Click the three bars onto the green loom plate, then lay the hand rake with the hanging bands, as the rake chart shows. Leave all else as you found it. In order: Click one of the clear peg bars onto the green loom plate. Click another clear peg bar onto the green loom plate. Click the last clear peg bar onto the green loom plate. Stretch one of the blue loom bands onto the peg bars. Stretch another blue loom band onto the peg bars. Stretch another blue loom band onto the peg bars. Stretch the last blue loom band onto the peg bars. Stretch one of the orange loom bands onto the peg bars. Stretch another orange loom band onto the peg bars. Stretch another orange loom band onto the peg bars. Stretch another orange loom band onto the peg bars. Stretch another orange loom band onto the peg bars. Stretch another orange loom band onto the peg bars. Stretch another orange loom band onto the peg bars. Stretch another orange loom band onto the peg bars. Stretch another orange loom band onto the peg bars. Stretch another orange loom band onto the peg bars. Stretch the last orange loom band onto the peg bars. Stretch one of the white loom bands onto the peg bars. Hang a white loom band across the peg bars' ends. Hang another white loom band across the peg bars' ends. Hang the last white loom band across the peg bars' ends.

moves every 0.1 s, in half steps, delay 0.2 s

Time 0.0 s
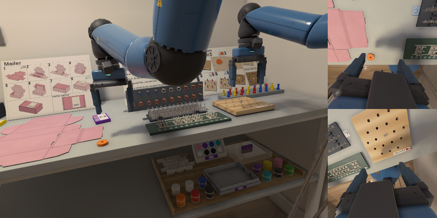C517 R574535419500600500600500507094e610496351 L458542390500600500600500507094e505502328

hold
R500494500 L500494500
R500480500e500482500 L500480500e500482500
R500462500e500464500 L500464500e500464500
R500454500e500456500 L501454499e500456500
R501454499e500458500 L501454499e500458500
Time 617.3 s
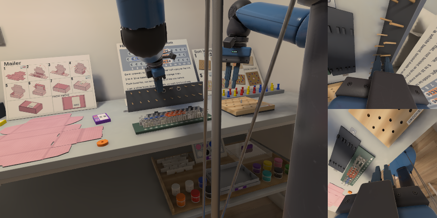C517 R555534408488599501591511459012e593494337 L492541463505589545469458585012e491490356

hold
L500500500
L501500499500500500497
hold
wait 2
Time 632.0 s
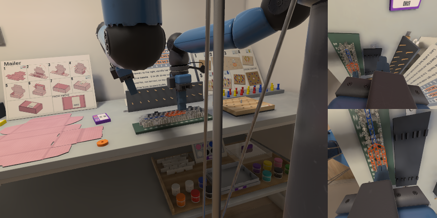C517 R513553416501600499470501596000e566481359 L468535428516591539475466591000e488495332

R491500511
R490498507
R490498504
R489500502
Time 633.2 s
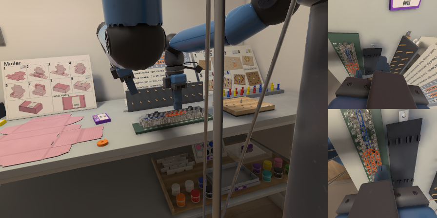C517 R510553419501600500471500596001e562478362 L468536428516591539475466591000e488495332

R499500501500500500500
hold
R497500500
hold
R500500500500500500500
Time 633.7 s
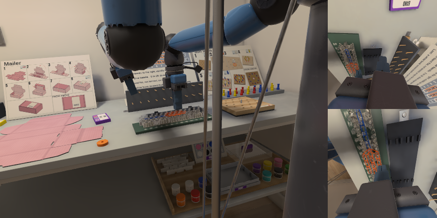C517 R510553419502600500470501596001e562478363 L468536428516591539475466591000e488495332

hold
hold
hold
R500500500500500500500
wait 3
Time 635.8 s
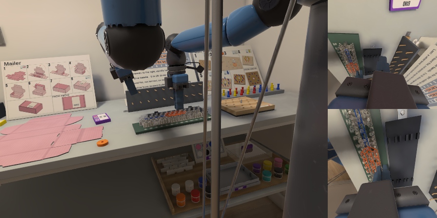C517 R511553420500600500471500596006e564479362 L468536428516591539475466591000e488495332

R501500510
R500500508506500503500
R498498507513500505500
R498498504522500507500
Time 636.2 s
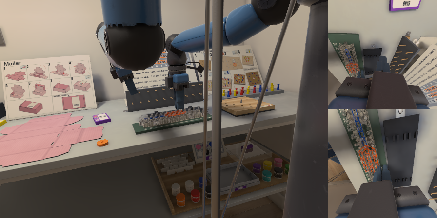C517 R512553422500600500471500596006e563478363 L468536428516591539475466591000e488495332

R500498503529500508500
R500498503531500510500
R499498501531500510500
R499500501524500508500
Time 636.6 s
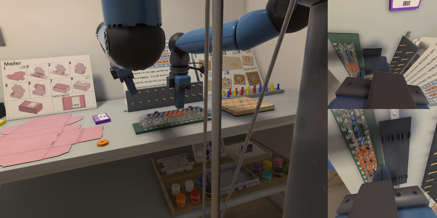C517 R512552423495598518471482594006e568483356 L468536428516591539475466591000e488495332

R499504501514500506500
hold
R499502501503500500500
R500498503
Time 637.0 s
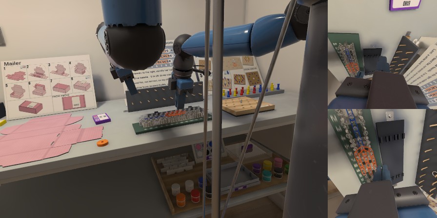C517 R512552423490594532472467590006e574488348 L468536428516591539475466591000e488495332

R500494503
R498490504493500498500
R498486504486500497494
R497482506480500494500
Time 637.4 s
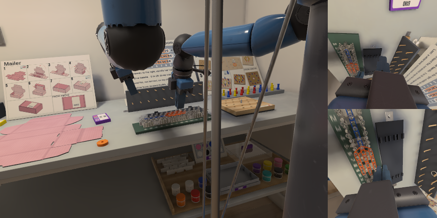C517 R512552423490594532472466590006e574488348 L468536428516591539475466591000e488495332

R500486500475500490500
R497480500476500492500
R497480497478500493500
R499486499486500497500
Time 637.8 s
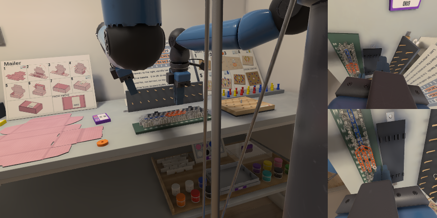C517 R511548424495599516471483594000e569484355 L468536428516591539475466591000e488495332

hold
hold
hold
hold
R513498496499518501512 L500488500501502501500
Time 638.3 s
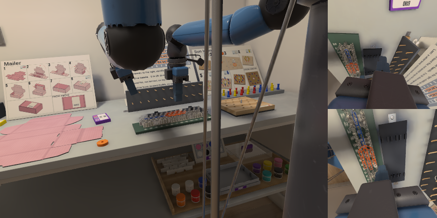C517 R511546424497600508471491595000e566481360 L468536428516591539475466591000e488495332

R524494491497536503500 L503476503503508503500
R533490489497548506500 L514472512502522511500
R540490487495556507500 L523472522506538521500
R543488488495562507500 L531480531509554530500
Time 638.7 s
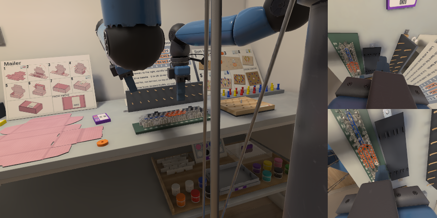C517 R514545422497600508489492599000e568483358 L468532429516591539480464591000e488495333

R544488486495564507500 L538488536508564536500
R544490486494564505500 L542492537507568537500
R544490486493564507500 L544492539507568537500
R544488486493564507500 L544492536507568537500
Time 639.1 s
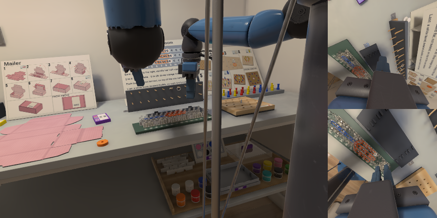C517 R524542419495600506536496593012e575487353 L476529436511592539529460587000e488495337

R544488486493566504500 L545492534506568536500
R543488485493566504500 L547494533504568537500
R544488486493564504500 L548492535503568538500
R544488486491564505500 L548494532501568537500
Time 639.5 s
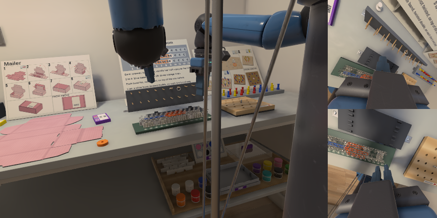C517 R534540416493600504577503564012e582490348 L486527444505592539578472556000e489494343

R544488486491564505500 L548494532500568535500
R544490486493564504500 L550496530498568537500
R544490486491564502500 L548496529497568538500
R543488488490562504500 L547496527497570538500
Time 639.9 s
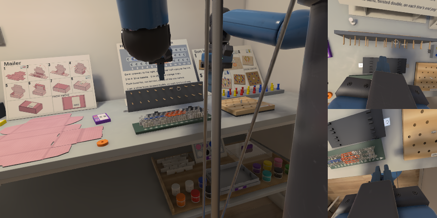C517 R543537413490599503598509519012e587492343 L497526451499592539600498507000e492492350

R540490487491558502500 L548498526496568537500
R533492489493550501500 L548500526494568538500
R526492490494540503500 L546498526494568538500
R516494496496524501500 L546500523493568537500
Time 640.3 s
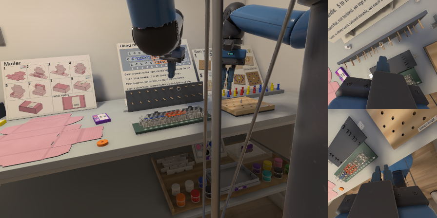C517 R552535410489599501597511477012e592494339 L507526456493592539590523462000e497490357

L543504523491566535512
L536510524490558534500
L527518524490548528500
L515528522494532517500
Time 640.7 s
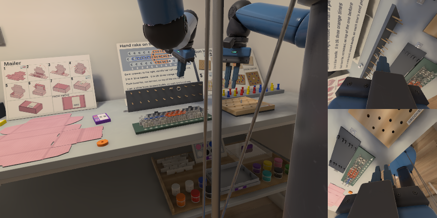C517 R555534409488599500590511458012e593494337 L518527462486591539543541420000e502487363

L502532517498514507500
L495530513501504501500
L495524510
L497514506
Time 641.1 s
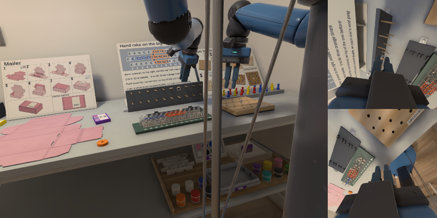C517 R555534409488599500590511459012e593494337 L521533467483591539521542412012e505484368

hold
hold
hold
hold
L498506504
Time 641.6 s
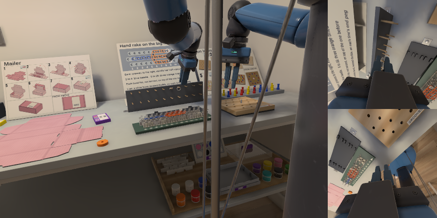C517 R555534409488599500590511459012e593494337 L520536468483590539521542412012e505483369

L498512507
L497514508
L498512510
L498512507
